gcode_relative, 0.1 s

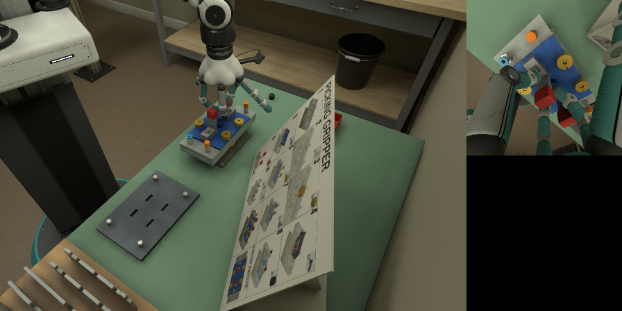R 398 432 112, 2 1 -100, 34 -94 0, 26, tips 0 -22 147, 113 -37 129, 12 17 147, -13 17 146, -113 -36 129. Base. Camera 961 76 636, -56 38 -73, 58 82 -2

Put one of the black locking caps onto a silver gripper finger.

G91 G1 X0.1 Y-0.1 Z3.1 A0.0 B0.0 C0.0 S26.7
